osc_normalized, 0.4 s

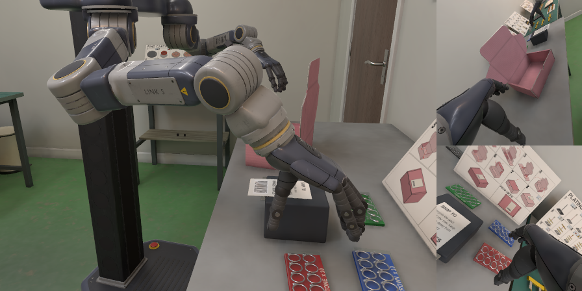R 586 -526 896, 1 0 -100, 98 20 1, 92, tips 15 -5 125, 21 100 126, 4 102 125, -12 101 122, -27 98 106. L 397 220 965, 13 -12 -98, -74 65 -17, 96, tips 15 12 123, 21 -106 124, 4 -106 125, -13 -107 122, -28 -103 103. Base. Camera 587 -973 1158, -28 91 -32, 96 29 -1

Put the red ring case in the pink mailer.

[-0.005, -0.002, -0.186, 0.002, 0.011, 0.000, -0.73, 0.001, 0.014, -0.005, -0.001, -0.017, -0.007, -0.001, -0.040, 0.000, 0.001, -0.031, 0.000, 0.002, -0.013, 0.004, 0.000, 0.000, 0.000, 0.000, 0.000, 0.000, -1.00, 0.000, 0.000, 0.000, 0.000, 0.000, 0.000, 0.000, 0.000, 0.000, 0.000, 0.000, 0.000, -0.002, -0.009, -0.002, 0.000, 0.000, 0.000]
